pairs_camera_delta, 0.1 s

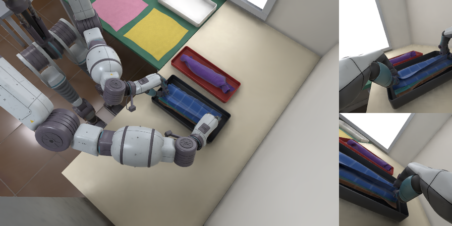R 176 54 1042, 30 8 95, 62 -78 -13, 0, tips 19 52 151, 29 66 153, 6 67 153. L -23 -96 1091, 50 29 82, -65 75 13, 0, tips 20 -49 154, 28 -65 155, 6 -61 154. Base. Camera 1047, 0 -34 -94

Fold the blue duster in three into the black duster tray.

R: position x=+2 y=-2 z=-1 rotation rx=+0.3 ry=+0.6 rz=-0.2 thumb thumb_x=+4 thumb_y=+12 thumb_z=-4 index index_x=+0 index_y=-8 index_z=-3 middle middle_x=+0 middle_y=-3 middle_z=-1 | L: position x=+1 y=-1 z=-2 rotation rx=+0.3 ry=+0.8 rz=+0.3 thumb thumb_x=+3 thumb_y=-23 thumb_z=-8 index index_x=+1 index_y=+17 index_z=-6 middle middle_x=+1 middle_y=+6 middle_z=-3 | base forward=+0 left=+0 turn_left=+0.0
